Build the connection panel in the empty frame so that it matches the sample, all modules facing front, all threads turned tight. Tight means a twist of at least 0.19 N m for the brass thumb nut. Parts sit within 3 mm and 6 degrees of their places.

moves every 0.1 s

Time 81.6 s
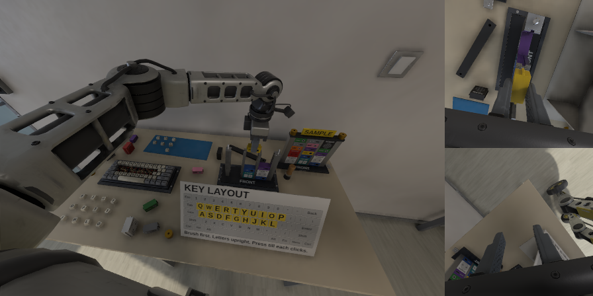C545 R608575271500600500444500417044e627530202 L528592345500600500486500401021e460529320 E514545

L498508500
L499508500
hold
hold
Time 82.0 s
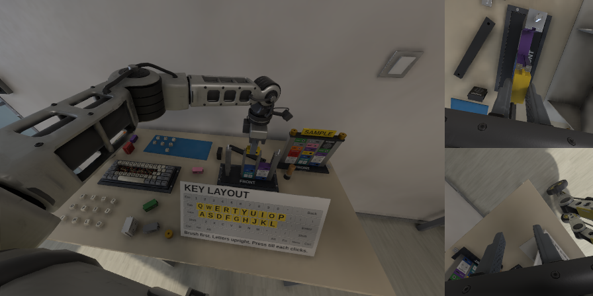C545 R608575271500600500444500417044e627530202 L527595345500600500486500401021e460531320 E514545

hold
L500507500
L500515500
L500525500
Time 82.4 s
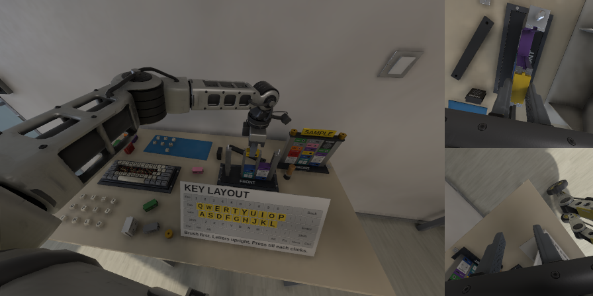C545 R608575271500600500444500417044e627530202 L527599345500600500487500401021e460532320 E514545

L500531500
L500534500
L500531500
L500523501
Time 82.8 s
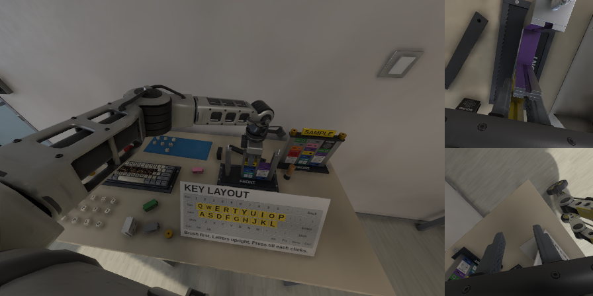C545 R608575271500600500444500417044e627530202 L527613345500600500486500401021e462539319 E514545

L500515500
L500507500
hold
L500500500
hold
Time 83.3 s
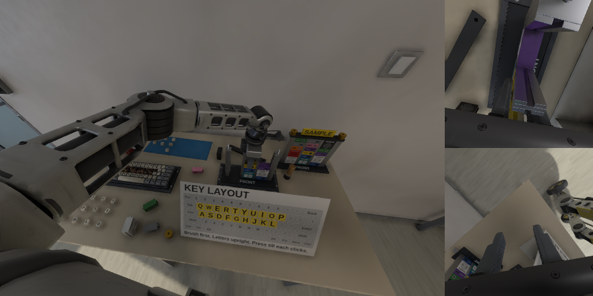C545 R608575271500600500444500417044e627530202 L527616345500600500486500401021e463542319 E514545

R500500500500501500500 L500500500500500500523
R504500502500505500500
R509501504500510500500 L500498500
R516502506500518500500 L500492500
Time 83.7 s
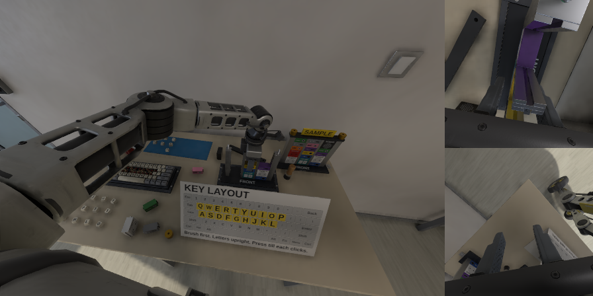C545 R611576272500600500435500424044e627530202 L527615345500600500486500401044e463541319 E514545

R522502508500527500500 L500483500
R527503510500534500500 L500469500
R530503512500537500500 L500455500
R532503512500539500500 L500444500500499500500
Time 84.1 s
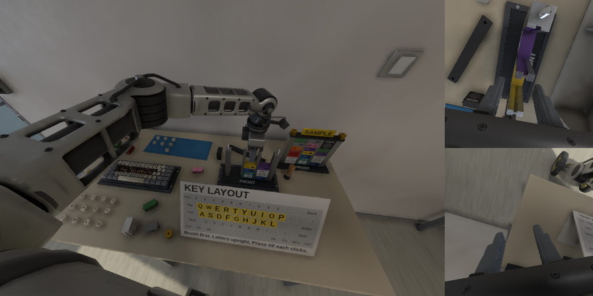C545 R623577276499600500406499465044e628529204 L527599345500600500487500401044e461535320 E514545

R532503512500539500500 L498439499
R532503512501539499500 L486443496500497501500e484466502
R532503512501539499500 L471453493499496501500
R531503512500539500500 L454470488499496500500
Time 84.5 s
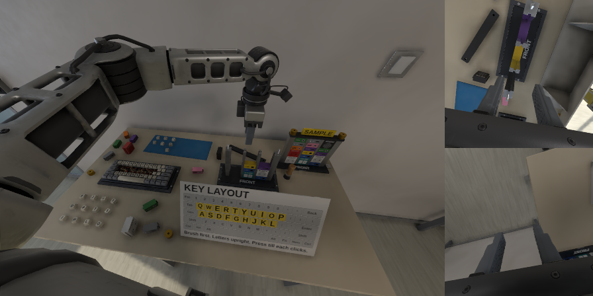C545 R637578282499600500403499524044e628527209 L519577343500600500491500400044e453521321 E514545

R531503513500539500500 L443486485499496500500
R531503513500539499500 L437496483499496500500
R532503512500538499500 L436500483500496500500
R529503510500535499500e500494518 L436501483500496500500
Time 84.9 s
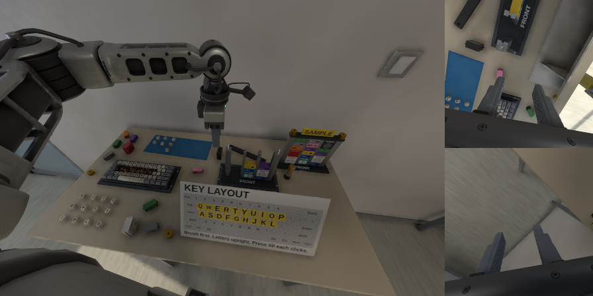C545 R650580287499600500431500573044e629526217 L492575336500600501497501400044e426519318 E514545

R525503509500531499500e500494517 L436502483499496500500
R518501507500523499500e499495512 L436502483499496501500
R511501505500514500500 L436502483499497501500
R506500503501507500500 L436502482499497500500
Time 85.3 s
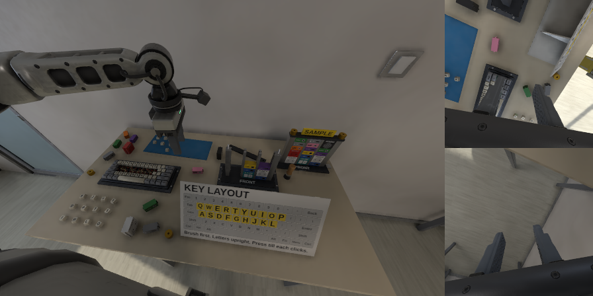C545 R657580290500600500456500590044e629523223 L465575328500600500502500400044e400521305 E514545

L435501483499496500500
L435501483500496501500
L437501483500497501500
L443501485499497500500
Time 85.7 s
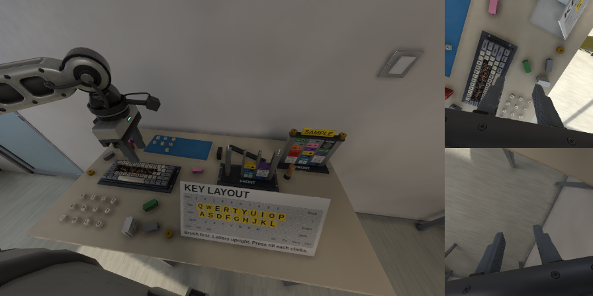C545 R657580290500600501457499590044e629523223 L438575321500600500507500400044e381526282 E514545

L450501487499497500500
L464501490500498501500
L477501494500499501500
L489501498
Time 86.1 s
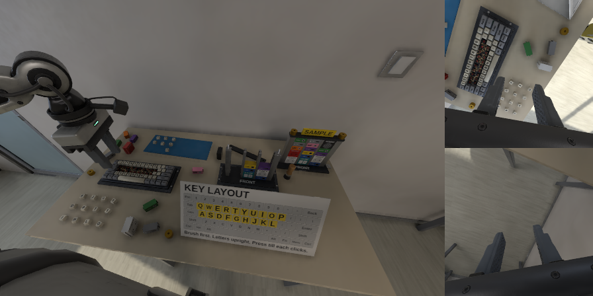C545 R657580290500600501457499590044e629523223 L424575317500600500510500400044e375529266 E514545

hold
L500500500
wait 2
B499500503
B497500508
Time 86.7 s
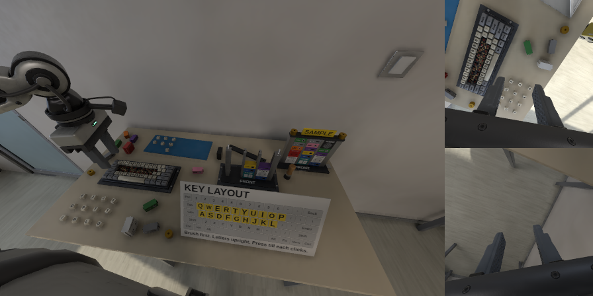C545 R657580290500600500457500590044e629523223 L424575317500600500510500400044e374529265 E514545

B495500514
B493500520
B492500526
R500500501 B490500532
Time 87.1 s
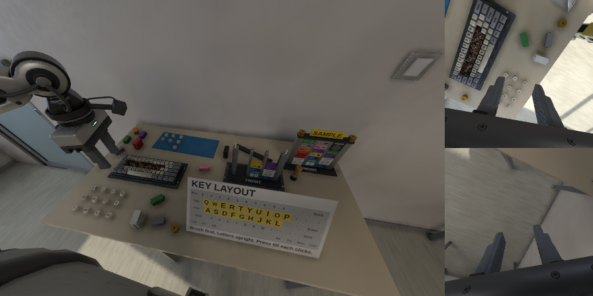C545 R657580290500600500457499590044e629523224 L424575317500600500510500400044e374529263 E514545

L499500499 B488499537
L499500499 B486499543
B484499548
R499500500 L500500500500499500500 B483500552
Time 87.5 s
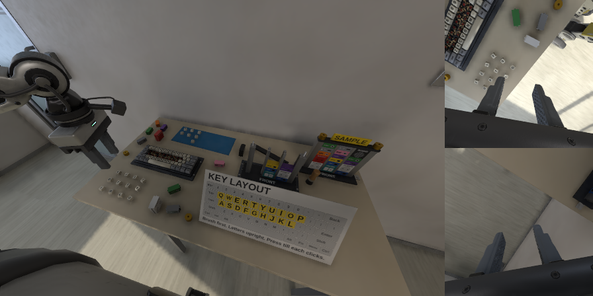C545 R657580290500600500457499590044e629523225 L424575317500600500510500400044e373529262 E514545

B481499557
B480499561
R500500500500499500500 B479499565
B478499569
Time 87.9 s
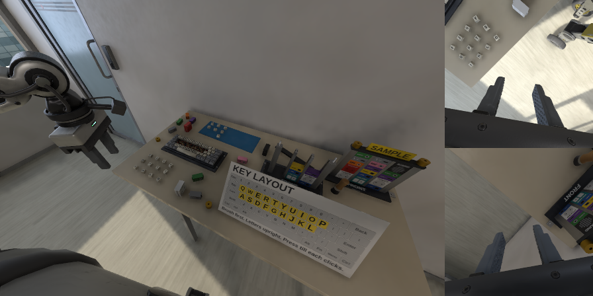C545 R657580290500600500456500590044e629523224 L424575317500600500511500401044e374529265 E514545

L499500500 B476498573
B475498576
R500500500 B474498578
B474498581
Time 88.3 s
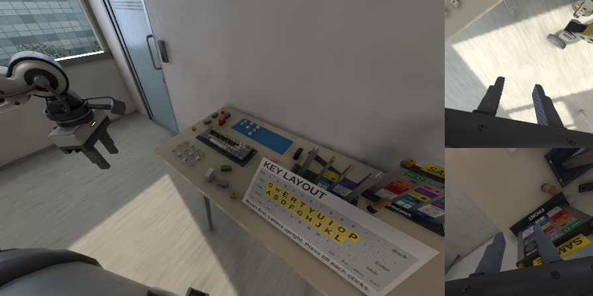C545 R657580290500600500456500590044e629523224 L423575317500600500511500401044e374529265 E514545

B473498583
B473498584
L500500499 B472498585
B472498586
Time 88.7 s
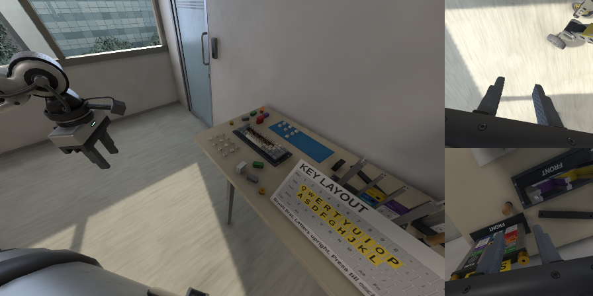C545 R657580290500600500456500590044e629523224 L424575317500600500511500401044e374529265 E514545

B472498586
B472497586
B472497586
B472498585
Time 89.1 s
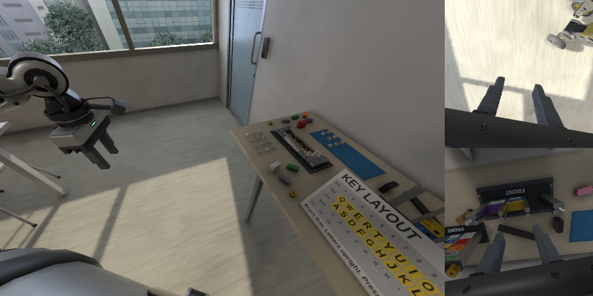C545 R657580290500600500456500590044e629523224 L424575317500600500511500401044e374529265 E514545

B473498583
B474498581
B474498579
B475499577
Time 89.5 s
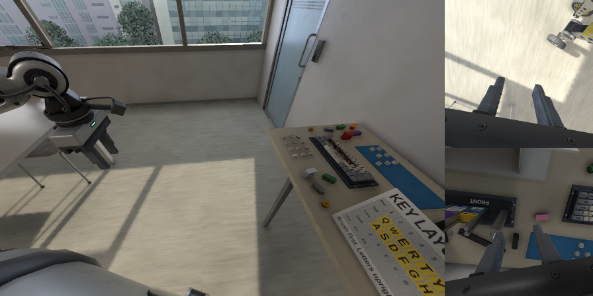C545 R657580290500600500456500590044e629523224 L423575317500600500511500401044e374529265 E514545

L500500500 B476499574
B477498571
B478498567
R501500499 B479499563
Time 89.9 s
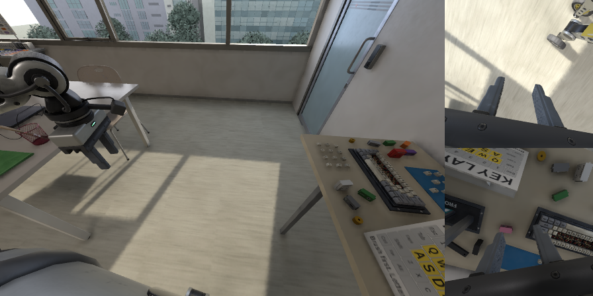C545 R657580290500600500456500590044e629523224 L424575317500600500511500401044e374529265 E514545

B481499559
B482499554
L501500501 B484499549
B486500544
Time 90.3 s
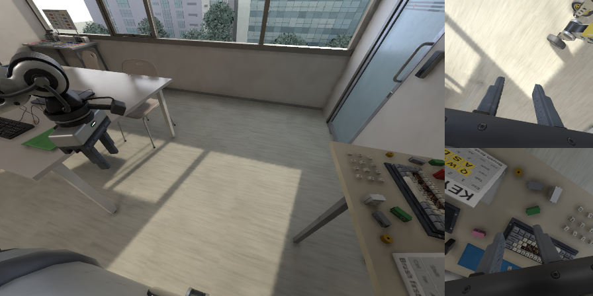C545 R657580290500600500456500590044e629523224 L424575317500600500511500401044e374529265 E514545

B487500540
R500500500 B489500534
B491500528
R501500499 L501500500 B493500522
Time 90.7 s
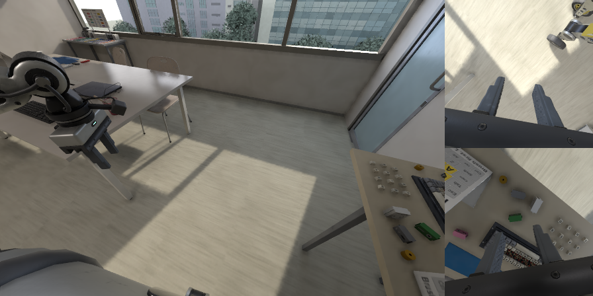C545 R657580290500600500456500590044e629523224 L424575317500600500511500401044e375529265 E514545

B494500517
R501500499500501500500 L501500500 B496500511
hold
hold
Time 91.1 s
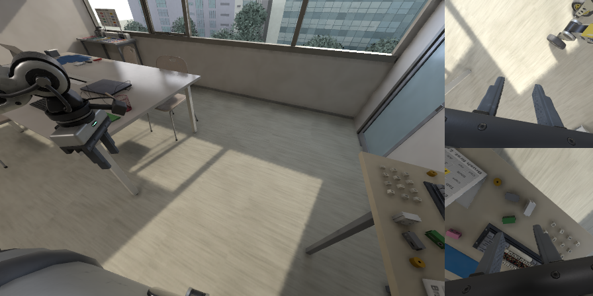C545 R657580290500600500457500590044e629523224 L424575317500600500511500401044e375529265 E514545

hold
hold
hold
B501500500
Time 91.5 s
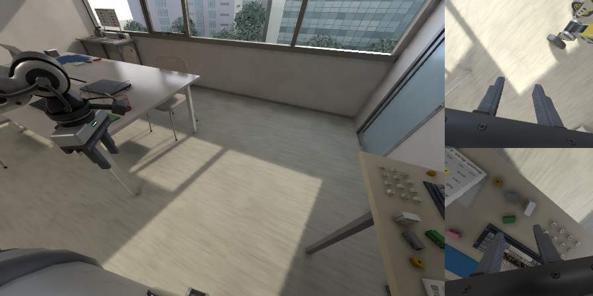C545 R657580290500600500457500590044e629523223 L424575317500600500511500401044e375529265 E514545

B504500498
B509500495
B516500492
B522500490
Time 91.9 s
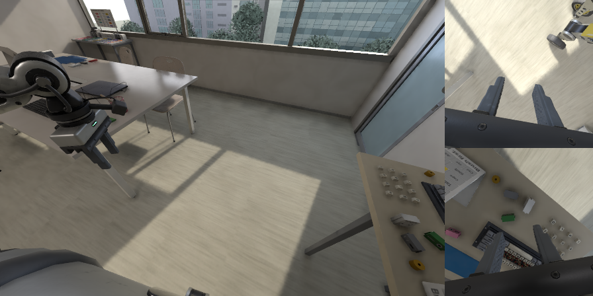C544 R657580290500600500457500590044e629523223 L424575317500600500511500401044e374529264 E514545

B527500487
B532499484
B538499481
B543499479
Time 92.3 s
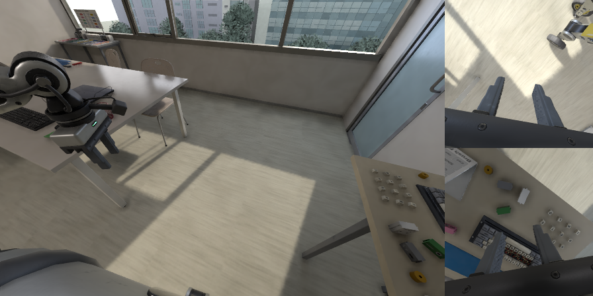C545 R657580290500600500457500590044e628523222 L424575317500600500511500401044e374529262 E514545

B547499477
R500500500 B551499475
L501500500 B555499473
B559499471
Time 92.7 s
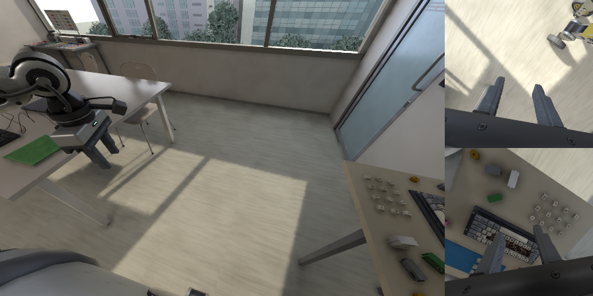C545 R657580290500600500457500590044e628523222 L424575317500600500511500401044e373529261 E514545

B563498470
B566498468
R501501500 B568498466
B570498465
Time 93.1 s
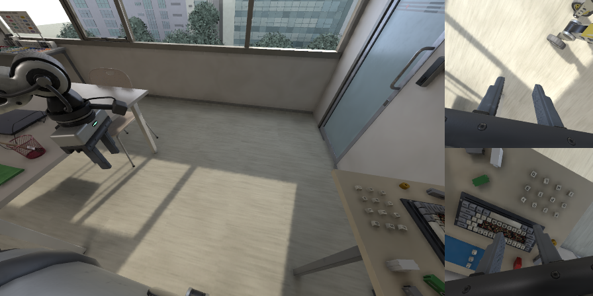C545 R657580290500600500457500590044e628523221 L424575317500600500511500401044e373529260 E514545

B572497465
B573497464
B574497464
B575498464
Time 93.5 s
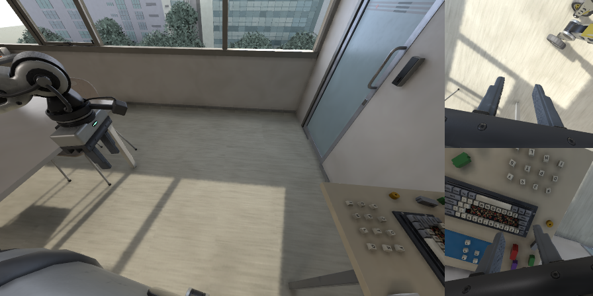C545 R658580290500600500457500590044e628523221 L424575317500600500511500401044e373529260 E514545

B575498464
R500500500 L500500501 B574498463
B572497464
B571497465
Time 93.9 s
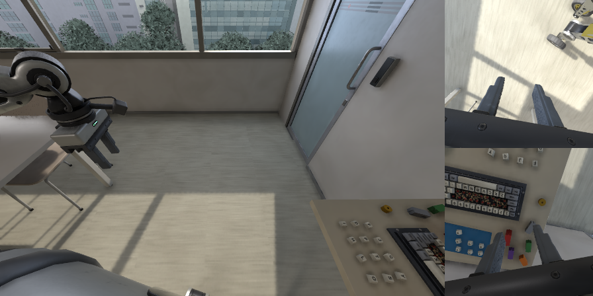C545 R657580289500600500457500590044e629523223 L424575317500600500511500401044e375529265 E514545

B570498466
B568498467
B565498468
B561498470
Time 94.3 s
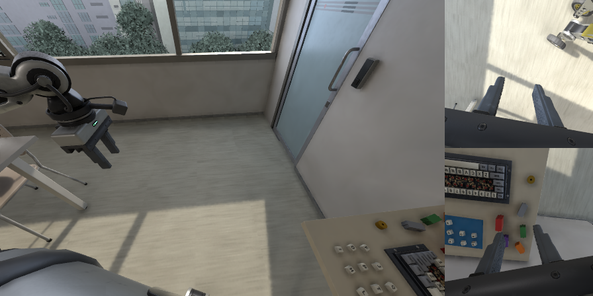C545 R657580290500600500457500590044e628523221 L424575317500600500511500401044e373529261 E514545

B558499471
B554499473
B550499476
B545499478
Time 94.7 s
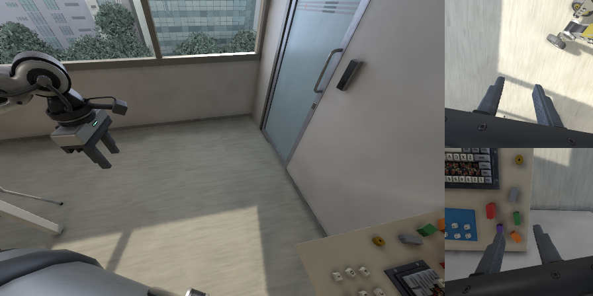C545 R657580289500600500457500590044e628523221 L424575317500600500511500401044e374529262 E514545

B541499480
B536499482
R499500501 L499500499 B531500485
B525500488
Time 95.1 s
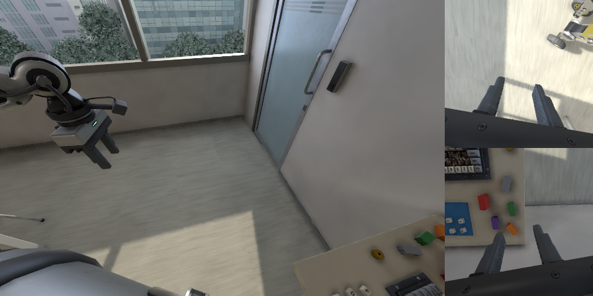C545 R657580290500600500457500590044e628523222 L424575317500600500511500401044e374529263 E514545

B519500490
B514500493
B508500496
hold
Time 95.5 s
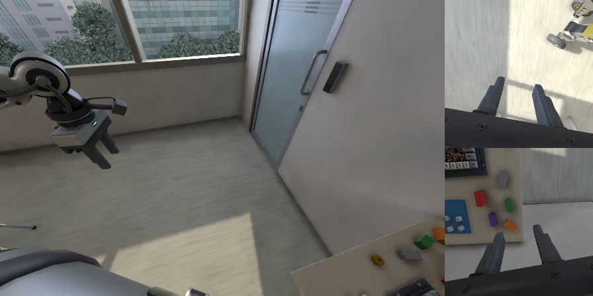C545 R657580290500600500457500590044e629523223 L424575317500600500511500401044e374529265 E514545

R500499499
hold
hold
hold
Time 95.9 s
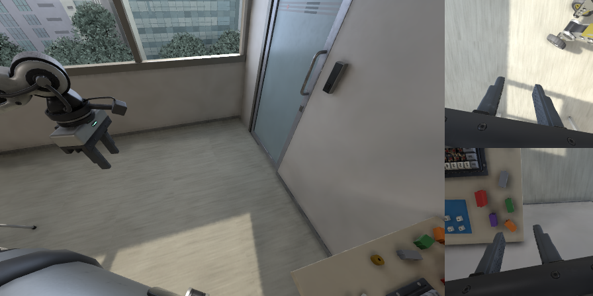C545 R657580290500600500457500590044e629523223 L424575317500600500511500401044e375529265 E514545

hold
hold
E488500
E462500
E428500
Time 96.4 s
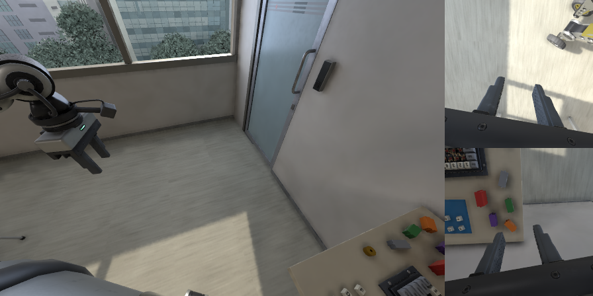C545 R652580303500600500449500586044e629523234 L417575311500600500519500402044e372529255 E510545

E399500
E384500
E389500
E411500
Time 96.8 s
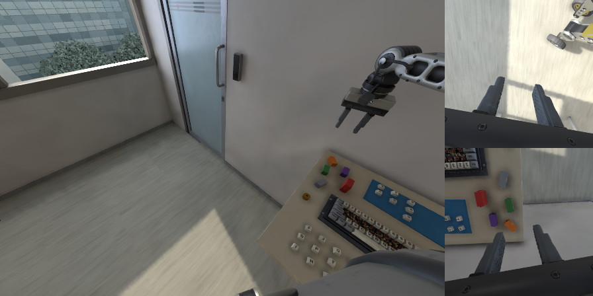C545 R603580363500600500416500554044e614523292 L390575264500600500561500421044e375529194 E483545

E446500
hold
hold
hold
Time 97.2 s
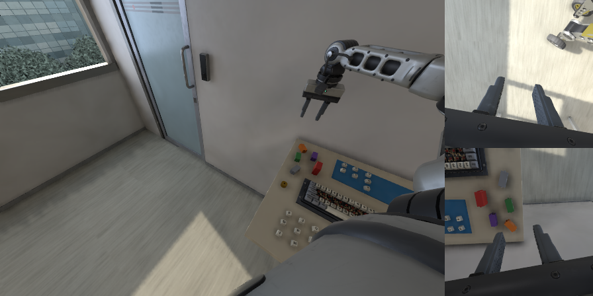C545 R585580376500600500409500542044e605523307 L387575249500600500571500430044e381529178 E475545

hold
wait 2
R502507499
R504515498
R507528497500501500500
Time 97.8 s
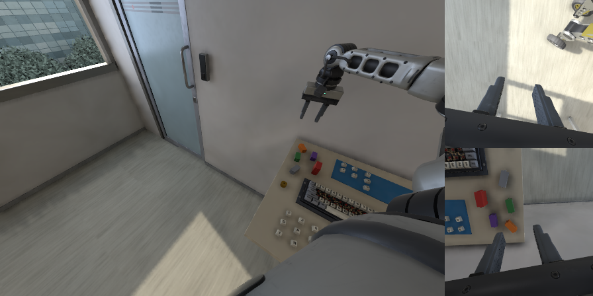C545 R585583376500600500409500542044e605524306 L387575249500600500571500430044e381529178 E475545

R509539496
R511549494500501500500
R512555494500501500500
R512552494500501500500
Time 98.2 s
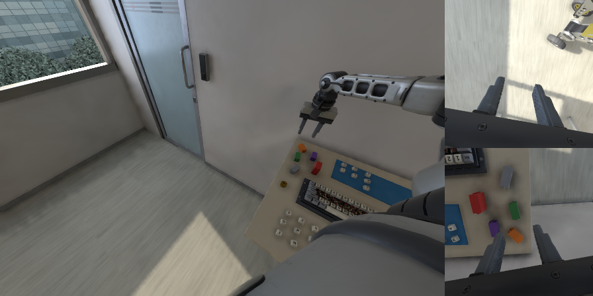C545 R590603374500600500410500544044e605528306 L387575249500600500571500430044e381529178 E475545

R510544496
R506532497
R502520498
R500509500
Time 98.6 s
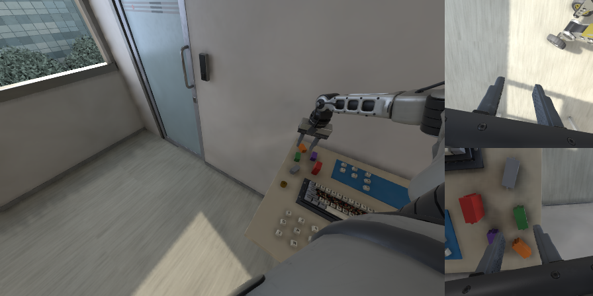C545 R593618372500600500410500544044e604532308 L387575249500600500571500430044e381529178 E475545

hold
hold
hold
hold
R499508500
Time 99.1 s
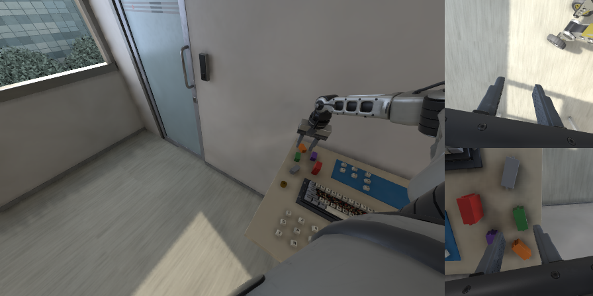C545 R593619372500600500410500544044e604532308 L387575249500600500571500430044e381529178 E475545

R498518501
R498528501
R498534501e486510511
R499529500
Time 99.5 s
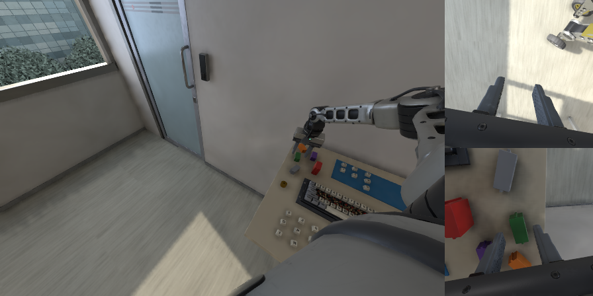C545 R592631372500600500410500544044e599536312 L387575249500600500571500430044e381529178 E475545

R500520500
R500510500
hold
hold
hold
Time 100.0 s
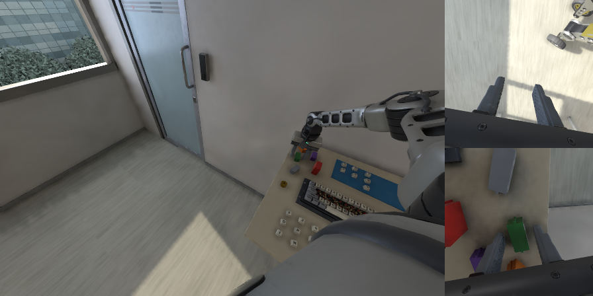C545 R592635373500600500410500544044e597538314 L387575249500600500571500430044e381529178 E475545

R501500500500499499460
R501500500500499499460
R500500500500500500464
hold
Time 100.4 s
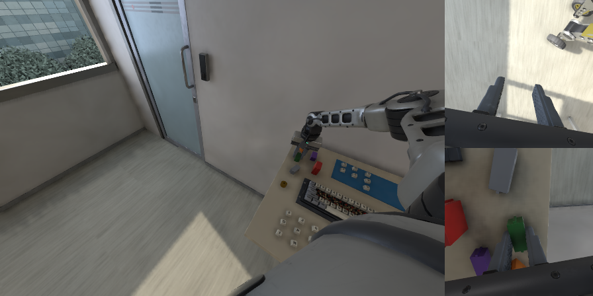C545 R592635373500600500410500543021e597538314 L387575249500600500571500430044e381529178 E475545

hold
hold
R499496500
R498489500500498500500
R492483501500492500500
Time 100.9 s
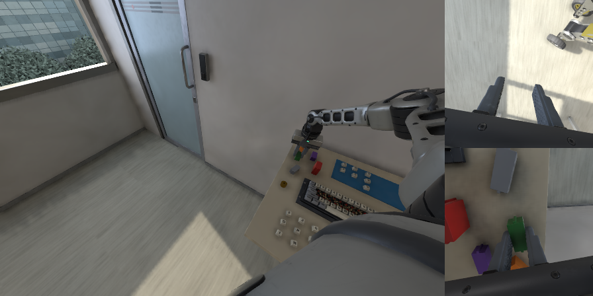C545 R591632372500600500409500541021e598537313 L387575249500600500571500430044e381529178 E475545

R482480504500482500500
R472478506500473500500
R466475507500467500500
R464473508500464500500
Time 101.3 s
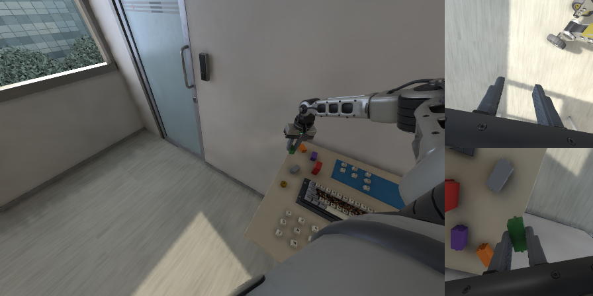C545 R579622375500600501400500501021e598533313 L387575249500600500571500430044e381529178 E475545

R463473508500463500500
R462474508500463500500
R462474508500463500500e487489511
R463473508500463500500
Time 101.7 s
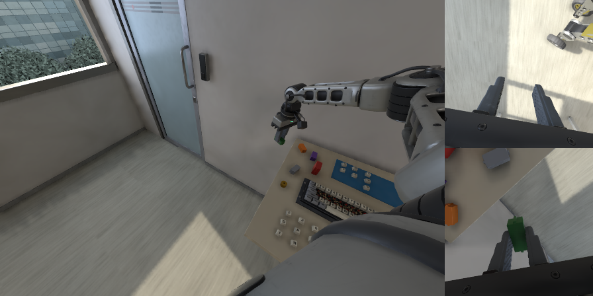C545 R563610379500600501415501448021e593530317 L387575249500600500571500430044e381529178 E475545

R463473508500463500500
R463474508499463500500
R463474508499463500500
R463473508500464500500
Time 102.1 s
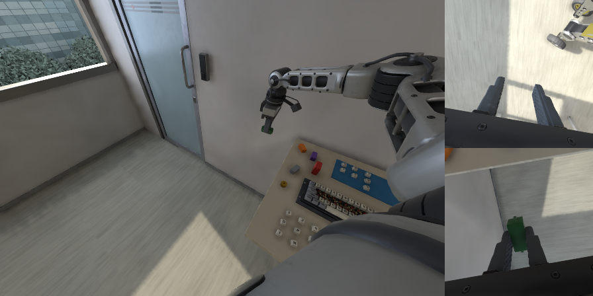C545 R547598382500600500455500411021e585526322 L387575249500600500571500430044e381529178 E475545

R463473508500464500500
R463474508500463500500
R463474508500463501500
R465475507500465501500
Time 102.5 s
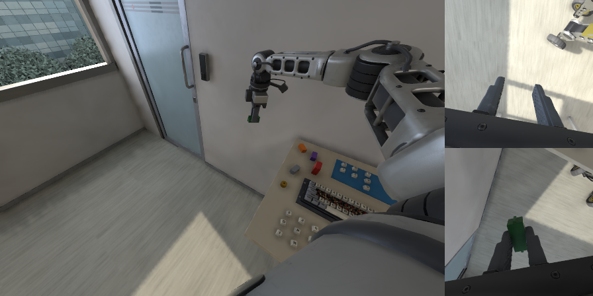C545 R531587385499600500508500400021e575523327 L387575249500600500571500430044e381529178 E475545

R469478506500469500500
R476483505501476500500
R484488504501483500500
R491493502500490500500
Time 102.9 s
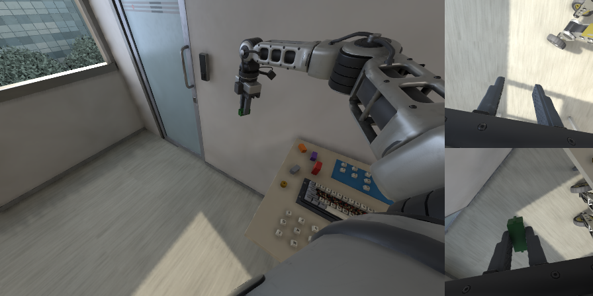C545 R522580387499600501540501408021e566521329 L387575249500600500571500430044e381529178 E475545

R496497501
hold
hold
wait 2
B498500500
